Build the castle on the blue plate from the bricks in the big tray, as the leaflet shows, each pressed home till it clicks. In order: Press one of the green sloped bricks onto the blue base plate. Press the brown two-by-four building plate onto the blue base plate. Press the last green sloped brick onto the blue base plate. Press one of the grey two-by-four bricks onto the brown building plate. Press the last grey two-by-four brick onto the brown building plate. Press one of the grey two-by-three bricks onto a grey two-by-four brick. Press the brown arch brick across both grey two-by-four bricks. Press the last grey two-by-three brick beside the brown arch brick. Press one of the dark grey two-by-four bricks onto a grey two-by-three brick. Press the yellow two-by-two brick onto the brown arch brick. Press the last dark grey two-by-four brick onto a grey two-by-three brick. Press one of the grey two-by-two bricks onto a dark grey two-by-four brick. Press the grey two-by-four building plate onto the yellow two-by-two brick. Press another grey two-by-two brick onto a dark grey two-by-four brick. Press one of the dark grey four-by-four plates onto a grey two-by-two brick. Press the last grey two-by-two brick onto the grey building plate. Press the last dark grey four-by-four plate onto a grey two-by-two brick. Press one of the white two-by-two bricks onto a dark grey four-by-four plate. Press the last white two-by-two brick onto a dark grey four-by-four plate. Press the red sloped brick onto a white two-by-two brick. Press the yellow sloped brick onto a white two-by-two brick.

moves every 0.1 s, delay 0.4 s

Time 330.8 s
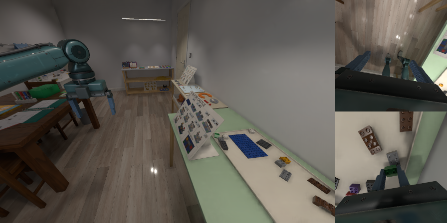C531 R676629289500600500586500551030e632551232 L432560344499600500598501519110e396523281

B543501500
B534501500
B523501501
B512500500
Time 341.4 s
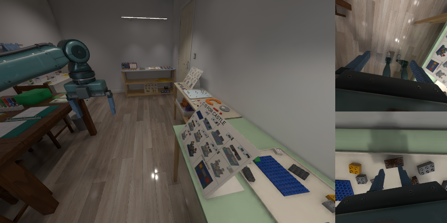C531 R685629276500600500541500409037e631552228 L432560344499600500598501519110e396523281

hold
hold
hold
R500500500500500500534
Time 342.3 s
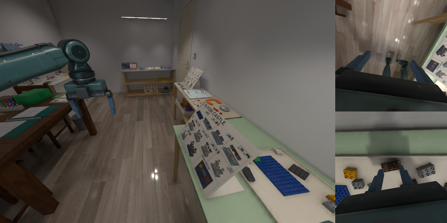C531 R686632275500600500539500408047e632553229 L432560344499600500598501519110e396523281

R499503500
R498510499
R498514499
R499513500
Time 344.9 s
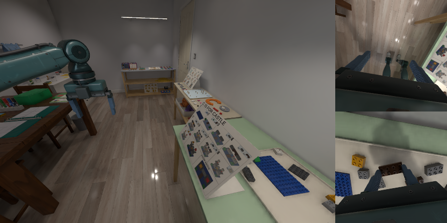C531 R677630283501600500556500417057e631552228 L432560344499600500598501519110e396523281

R473499529500482500500e502500515
R473499530500482501500e502502518
R474500530500482501500
R473500529500482500500
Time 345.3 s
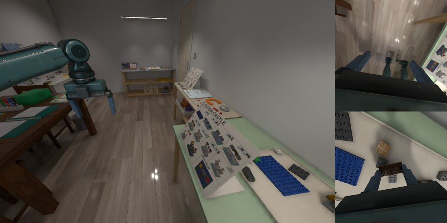C531 R665629296500600500577500436057e633550233 L432560344499600500598501519110e396523281

R473499529500482500500
R473499529500482500500
R474500529500482500500
R474500529501482500500
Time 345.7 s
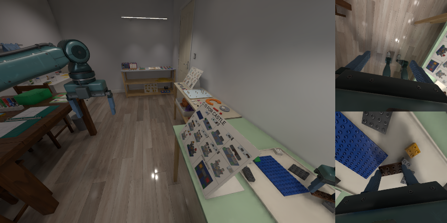C531 R653629309500600500592500460057e634550241 L432560344499600500598501519110e396523281

R473502529501482500500
R476505526500484500500
R483510519500488500500
R490511512500492501500
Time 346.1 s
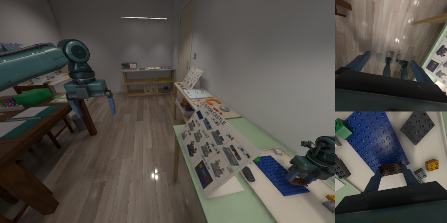C531 R641628322500600500599500487057e633548252 L432560344499600500598501519110e396523281

R496510504
R500507501
R500504500
hold
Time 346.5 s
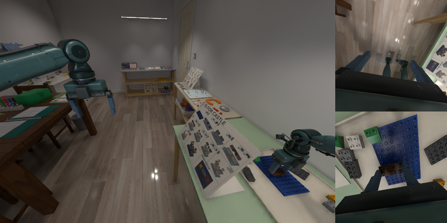C531 R631632333500600500599500512057e631547265 L432560344499600500598501519110e396523281

R500500500
hold
hold
hold
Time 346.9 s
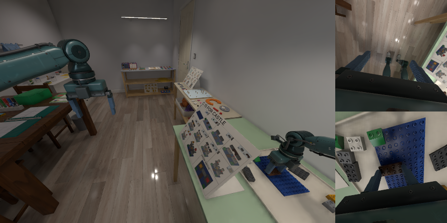C531 R630634334500600500599500514057e631547266 L432560344499600500598501519110e396523281

hold
R501503501
R502506502
R502506502501500499500
R501504501
R500502500500500500500
hold
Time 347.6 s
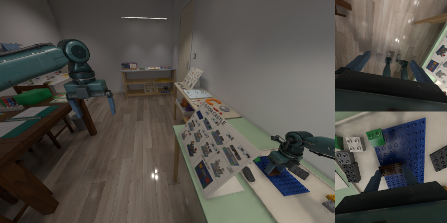C531 R630635334499600500599501514057e631547267 L432560344499600500598501519110e396523281

hold
hold
hold
R500505500
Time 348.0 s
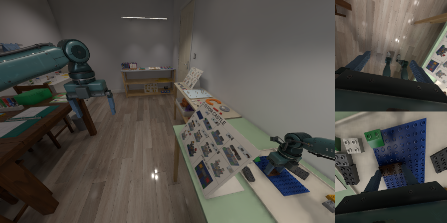C531 R631637335500600501599500514057e631547268 L432560344499600500598501519110e396523281

R500509500
R500512499
R500515499
R500514499
R500511499
R500506499
R500501499
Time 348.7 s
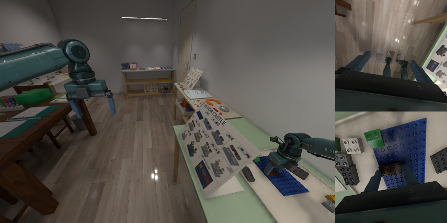C531 R631637335500600501599499514057e631547269 L432560345500600500598500519110e397523281

R500500499
hold
hold
hold
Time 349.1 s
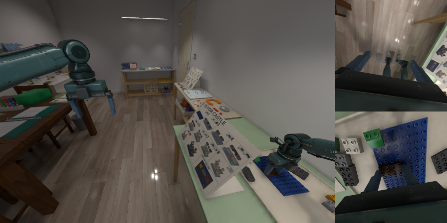C531 R631638335500600501599500514057e631547269 L432560345500600500598500519110e396523281

R500500500500500500510
R500500500500500500509
hold
hold
R500499500
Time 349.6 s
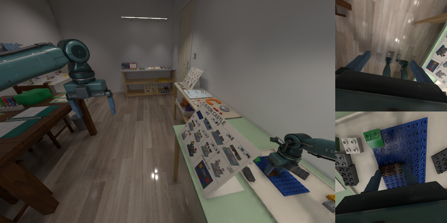C531 R631638335500600501599500514057e630547268 L432560344499600500598501519110e396523281

R500493500
R499486501499499499500
R494482505499493499500
R488481509500488500500
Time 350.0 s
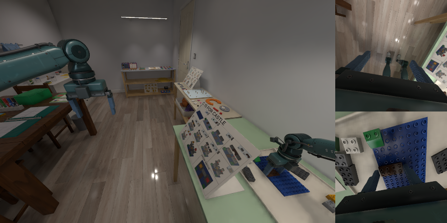C531 R631638335500600501599500514067e630547268 L432560344499600500598501519110e396523281

R483485511500485500500
R481491512499483500500
R480495514499482500500
R480497514500483500500
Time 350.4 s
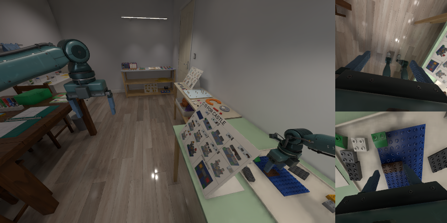C531 R629631336501600500598499521066e631547267 L432560344499600500598501519110e396523281

R480499513500483500500
R480499514500482500500
R481499514500483500500
R480500513500483500500
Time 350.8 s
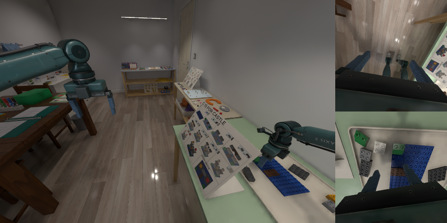C531 R620627342501600500589499545066e629546271 L432560344499600500598501519110e396523281

R480500513500483500500e493497517
R480500514500483500500e491496518
R480501514500483501500
R481504513500483500500
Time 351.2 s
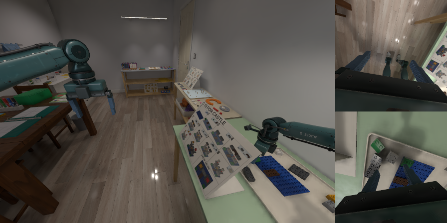C531 R610627348501600500571499570066e626546279 L432560344499600500598501519110e396523281

R484507511500485500500
R487510509500488500500
R493511505500493500500
R498509502
